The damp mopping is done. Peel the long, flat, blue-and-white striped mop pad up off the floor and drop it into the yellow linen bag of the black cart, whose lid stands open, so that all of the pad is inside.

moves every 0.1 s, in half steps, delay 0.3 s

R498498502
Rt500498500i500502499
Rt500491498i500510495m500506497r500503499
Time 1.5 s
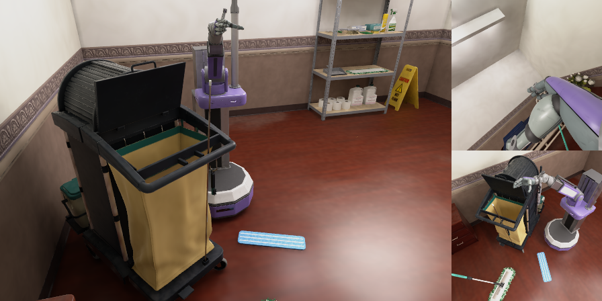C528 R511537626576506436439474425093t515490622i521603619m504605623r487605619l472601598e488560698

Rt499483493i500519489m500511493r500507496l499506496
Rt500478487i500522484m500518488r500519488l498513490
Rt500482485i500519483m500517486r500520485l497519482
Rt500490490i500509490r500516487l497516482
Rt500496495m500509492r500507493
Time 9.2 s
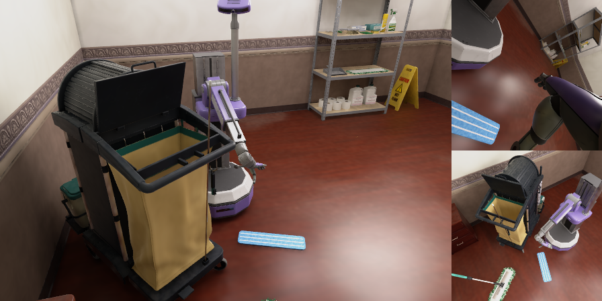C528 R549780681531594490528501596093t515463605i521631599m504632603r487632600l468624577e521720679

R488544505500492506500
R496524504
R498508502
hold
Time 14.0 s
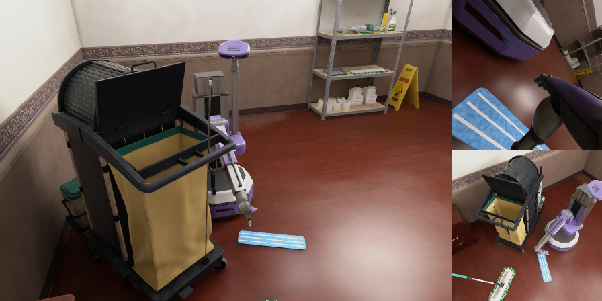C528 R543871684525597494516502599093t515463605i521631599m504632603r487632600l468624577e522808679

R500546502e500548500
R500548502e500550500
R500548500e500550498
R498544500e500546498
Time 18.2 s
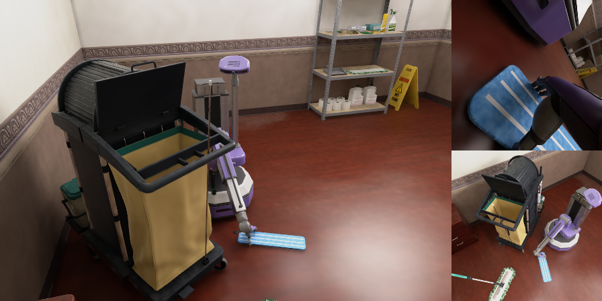C528 R543908681525597495515501599093t515476616i521617610m504617616r487615614l471608594e523844675

R500496498t500512504i499492504m500495502l500498501
R500496498t500513504i499492504m500495502
Rt500513504i499491504m500494502r500501500l500498501
R502498500t501513503i500491504m500494502
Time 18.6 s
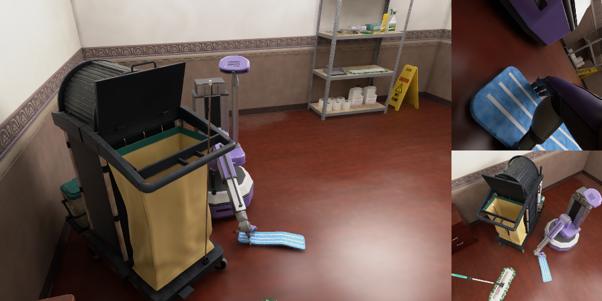C528 R543907681525597495515501599093t515479617i521614612m504614617r488614614l471606595e522843675

Rt500514503i500491503m500493502l500498501
Rt500514503i500491503m500493502r500498501l500498502
Rt499514503i500491503m500493502
Rt500515503i500493503m500496502r500498501
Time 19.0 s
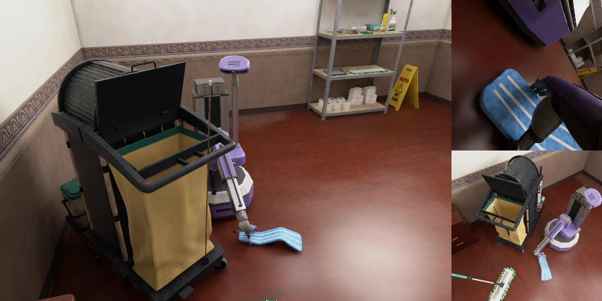C528 R543907681525597495515501599093t516487619i521609615m504610619r488615614l471604596e522843675

Rt501513501i500494502m500498501r500498501l500498501
Rt501515501i500492503m500494503l500498501
Rt501523501i500485505m500487503l500496502
R500492502t502523500i500484504m500488501r500499501l501494503
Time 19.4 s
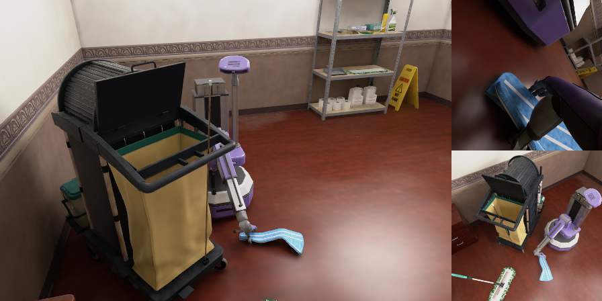C528 R543907681525597495515501599085t514501622i521599619m504603621r488612615l471602598e523843675

R500486500t502526499i499483503l501493504
R500482500t502528498i499483503m500490500r500498501l500494503
R500486500t501529494i499479502m500485499r500497501l500495502
R502490500t499513496m500487499l500494502
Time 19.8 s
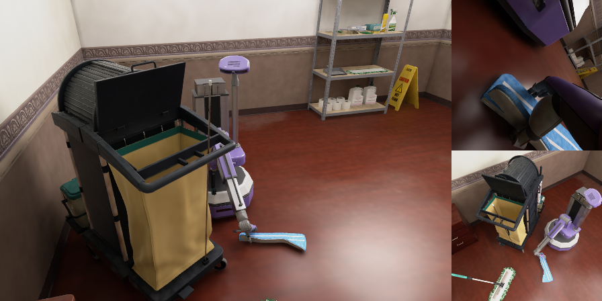C528 R543905681525597495515501599073t515508623i521594622m504597623r488611616l472596601e522841675

Rt498495500i500495500m500492499r499500500l500492503
Rt498485502i501500499m500498500r500502499l500491503
Rt500492501i501498499m500495500r500503499l500491502
Rt501497500m500496500l501491502
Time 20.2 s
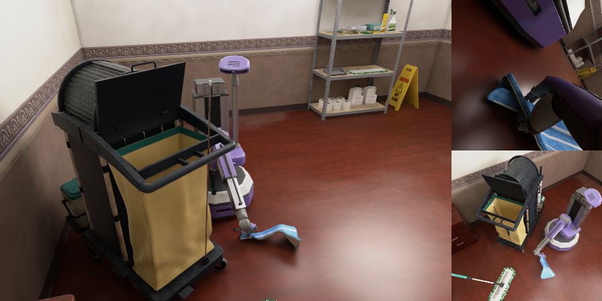C528 R543903681525597495515501599033t516530620i520577624m504581622r488608617l472588604e522839675

Rt501504501i500493501m500500501r499488503l501489502
Rt503520500i501489500r499483505l497491501
Rt504529496i501484498m500495501r497482504l500484500
Rt504526494i501483497m499492502r497482502l501485499
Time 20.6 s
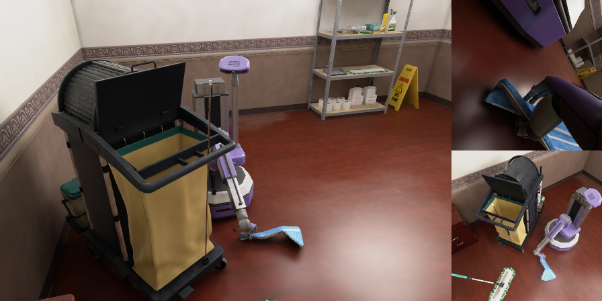C528 R543903681525597495515501599039t515522621i521574623m504578622r488608617l473576607e523839675

Rt507533487i500483496m500487498r498482501l504486498
Rt508531485i498483496m500485496r501482500l505486497
Rt507531483m500486495r502483498l505487496
Rt505530483r502483497l504487495
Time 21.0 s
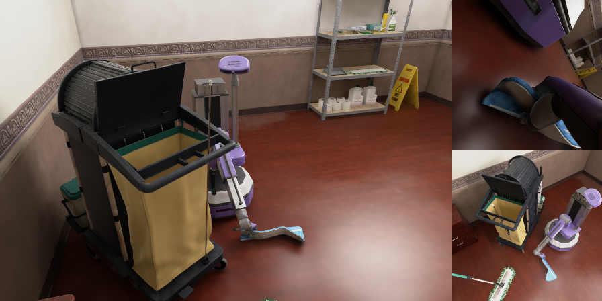C528 R543903681525597495515501599011t517544620i524567623m503572624r484583621l473559607e523839675

Rt503528484m500495499r502483496l505487495
Rt500526485m501497499r502485495l505488494
hold
hold
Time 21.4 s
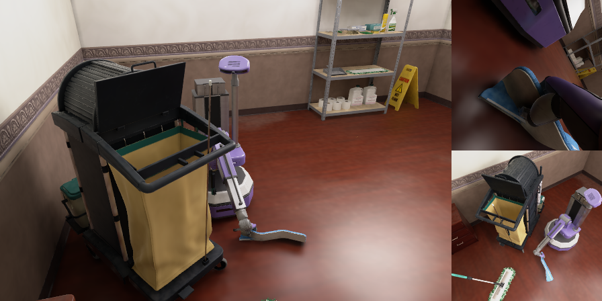C528 R543903681525597495515501599005t522548621i523572624m503564622r487561619l477548604e523839675

R500498500t494506493m500496499r502488495l498508503
R498494500l498509503
R500486500m500495498l498510503e500488500
R500478500t496513492i499487497m500496498r500494497l500503501e502480502
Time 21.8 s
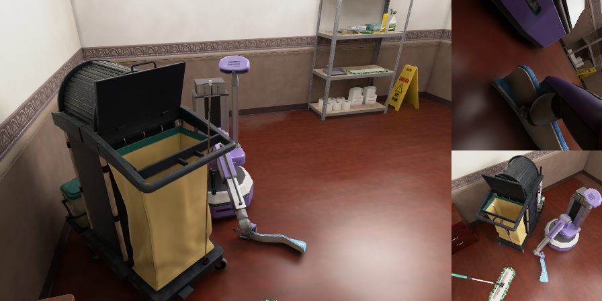C528 R543903681525597495515501599006t522546621i523571624m504563621r488553616l477543602e523839675

R500472500t497514491l501498500e502472500
R500466500t497513491l501496499e500468500
R500460500e500462500
R500452500e500454502
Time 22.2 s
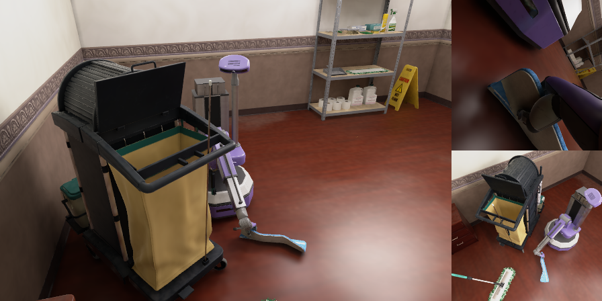C528 R543899681525597495515501599007t520540620i523565623m504558619r489549615l476551605e522835675

R500444500e500446502
R500440500e500442502
R500444500e500446502
R500448500e498450502
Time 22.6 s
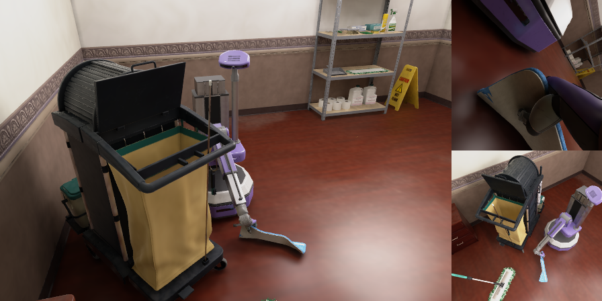C528 R543890681525597495515501599007t520539618i523565623m504558619r489549615l477548604e523826675

R500450500e498450500
R500448500e498450502
R500448500e498450502
R500450500e498452502
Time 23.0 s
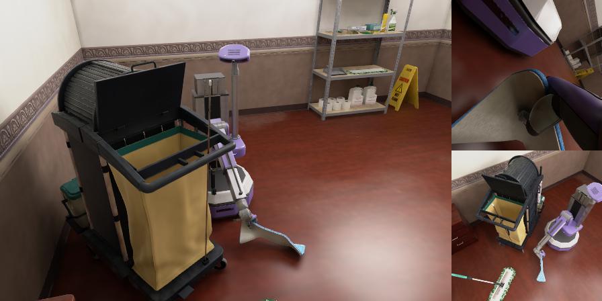C528 R543879681525597495515501599007t520539618i523564623m504558619r489549615l477547604e523816675

R498452500e498454502
R498450500e498450502
R500448500e500450502
R500448500e500450502
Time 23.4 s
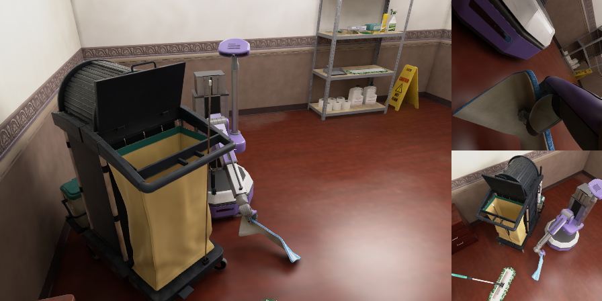C528 R543870681525597495515501599007t520539618i523564623m504558619r489549615l477547604e522806675

R500448500e500450502
R500448500e500450502
R500448500e500450502
R500452500e500452502
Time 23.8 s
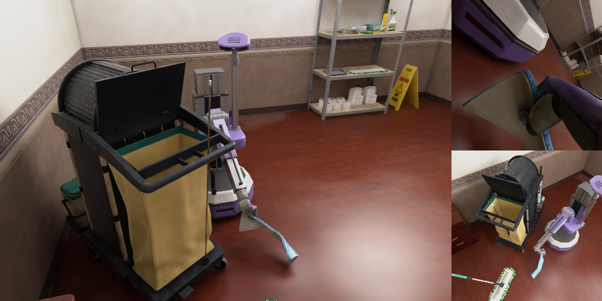C528 R543859681525597495515501599007t520539618i523564623m504558619r489549615l477547604e522796675

R498450500e498452502
R498450500498500498500e498450502
R500450500e498452504
R500454500e500456502
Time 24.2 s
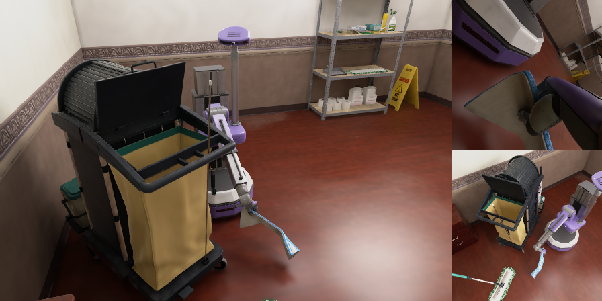C528 R543850681525597495515501599007t520539618i523564623m504558619r489549615l477547604e523786675

R500464500e500464500
R498464502e500464500
R500470500e500470500
R500470500e500470500
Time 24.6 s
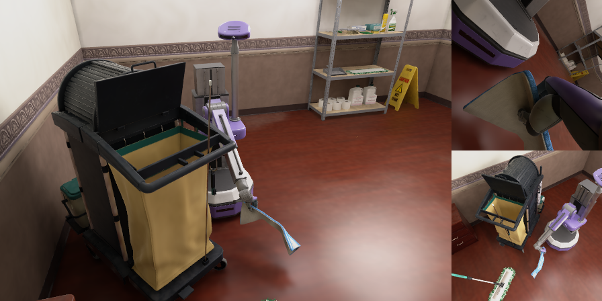C528 R543841681525597495515501599007t520539618i523564623m504558619r489549615l477547604e522777675

R500462500e502462500
R498454502e500454502
R498450500e500452502
R500452500e500452500
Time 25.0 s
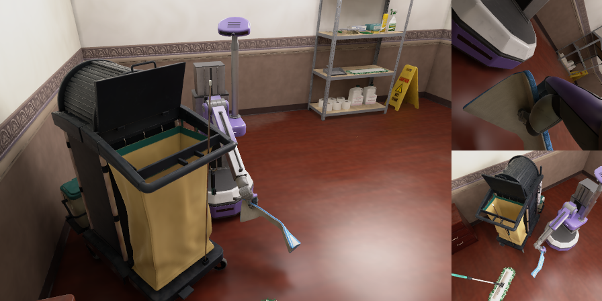C528 R543834681526597495515501599007t520539618i523564623m504558619r489549615l477547604e522771675

R500450500e500452500
R500458500e500460500
R498472500e500472500
R498478500e500478500
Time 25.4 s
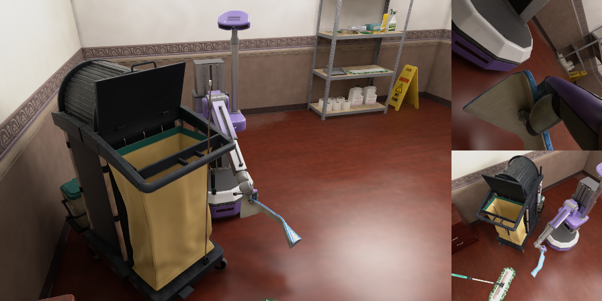C528 R543825681526597495515501599007t520539618i523564623m504558619r489549615l477547604e522761675

R500470502e500470500
R500472502
Re500484500
R498490500
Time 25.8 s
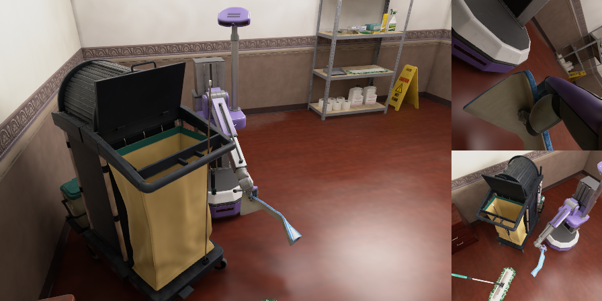C528 R543819681525597495515501599007t520539618i523564623m504558619r489549615l477547604e522756676

hold
hold
R500498500e500496498
R500488500
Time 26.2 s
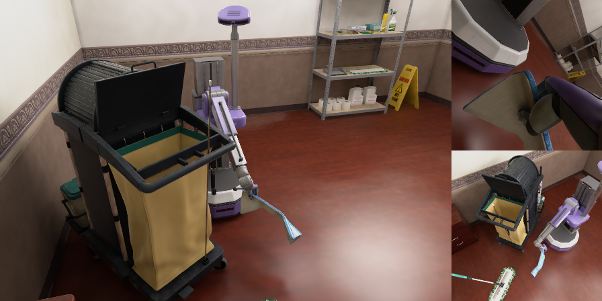C528 R543817681526597495515501599007t520539618i523564623m504558619r489549615l477547604e522754676

Re500488500
R498486500e500486500
R500482500e500482500
R500472500e502472500
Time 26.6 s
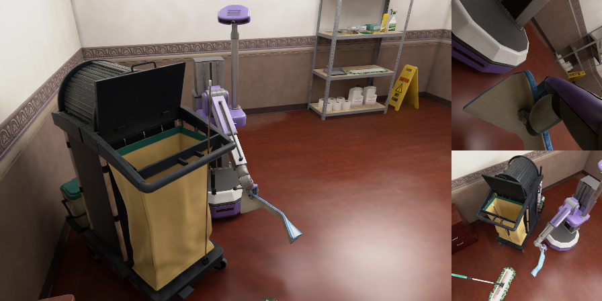C528 R543816681526597495515501599007t520539618i523564623m504558619r489549615l477547604e522752676

R500466502e500466500
R498472500e500472500
R498476500e500476500
R498472500e500472500
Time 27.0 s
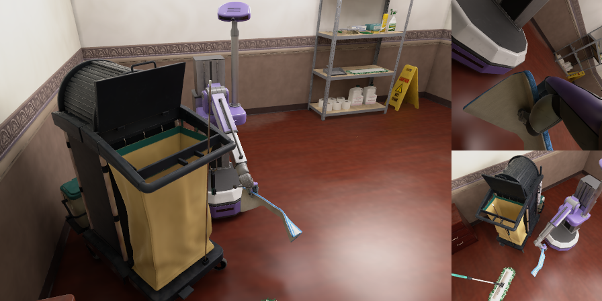C528 R543811681525597495515501599007t520539618i523564623m504558619r489549615l477547604e522748676

R500468502e500468500
R500474500e500474500
R500480500e500480500
R498486500e502484500
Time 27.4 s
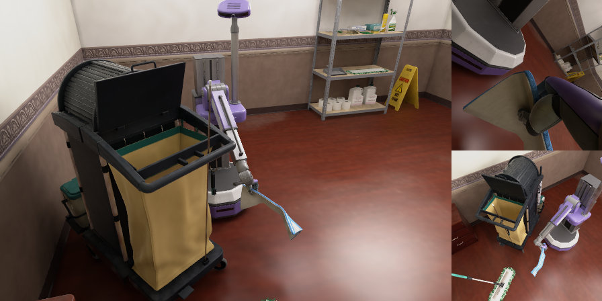C528 R543806681526597495515501599007t520539618i523564623m504558619r489549615l477547604e522742676

R498492502
hold
hold
hold
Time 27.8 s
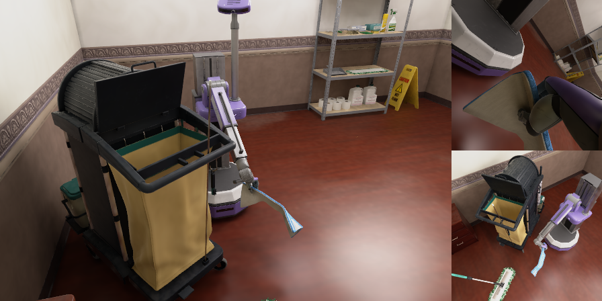C528 R543803681526597495515501599007t520539618i523564623m504558619r489549615l477547604e522739675

hold
R514478495494504500500
R530454492488508499500
R547424486480514501500
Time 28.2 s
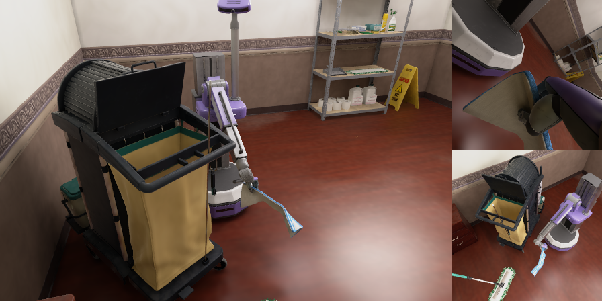C528 R543803681526597495515501599007t520539618i523564623m504558619r489549615l477547604e522739675

R559404485476518501500
R565394485474522499500
R563392487474522497500
R561388489474524497500
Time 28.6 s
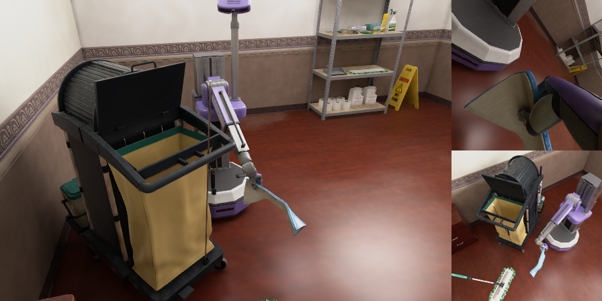C528 R552790678523596482523513596007t520539618i523564623m504558619r489549615l477548604e528725680

R559386491474524497500
R556386493474526495500
R552386493474526495500
R550384495476526493500
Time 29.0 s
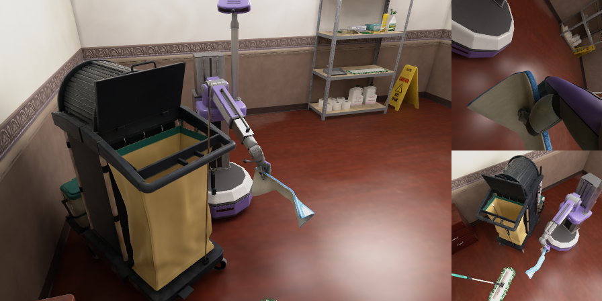C528 R564768675519590462539529588007t520539618i523564623m504558619r489549615l477548604e536704689

R546384494476526493500
R544382494478528491500
R542382494479528489500
R538384496479528487500
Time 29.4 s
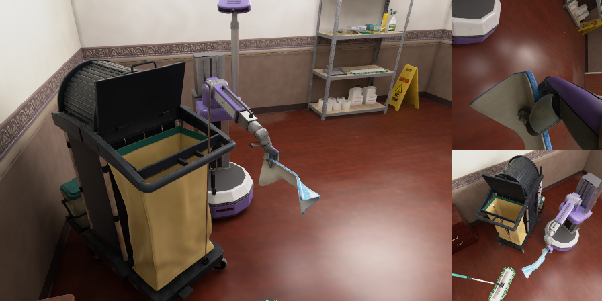C528 R575745673513582445555541573007t520539618i523564623m504558619r489549615l477548604e542684699

R536380494479528487500
R532378492479530485500
R530378492479532483500
R525380489479532481500
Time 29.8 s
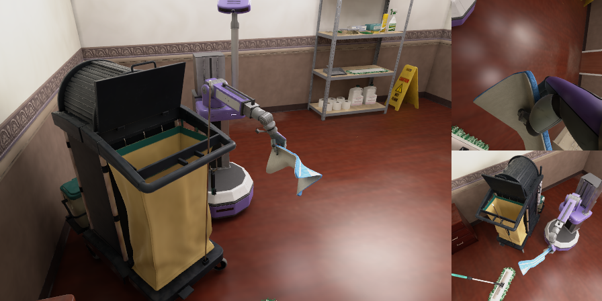C528 R583721671506573432571545555007t520539618i523564623m504558619r488549615l477548604e547667708

R521378487481530479500
R519376485481530477500
R515376483481532477500
R509378480483532475500
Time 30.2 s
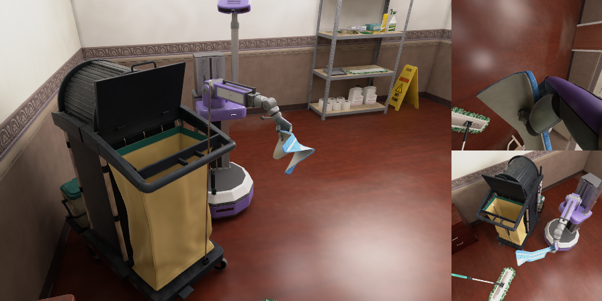C528 R588696669498564423586540531007t520539618i523564623m504558619r489549615l477548604e550651715

R505378476483530473500
R501380474485530471500
R497382474485530471500
R493382472486528469500
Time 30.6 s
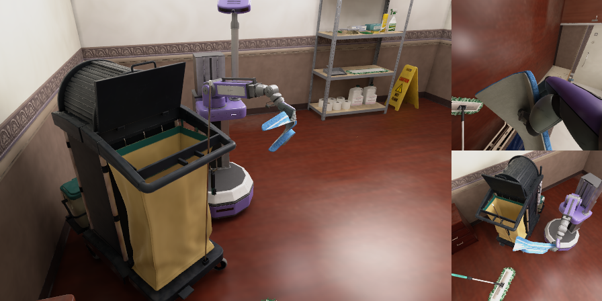C528 R591671665491556418596527508007t520539618i523564623m504558619r489549615l477548604e551637719

R487384471486528469500
R484386467488526467500
R480386465488526467500
R474388463488526467500
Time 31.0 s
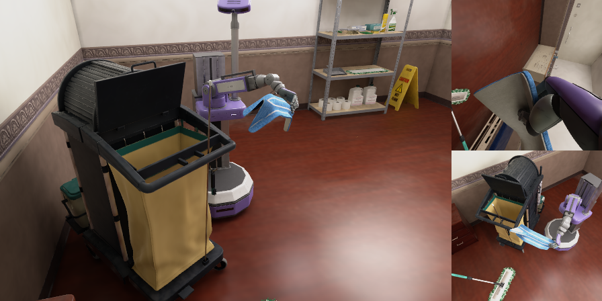C528 R590647659486552415599505487007t520539618i523564623m504558619r489549615l477548604e552624720

R468388462488526465500
R462392460490524463500
R458392456490522463500t497511494
R454394454490520465500t496510493
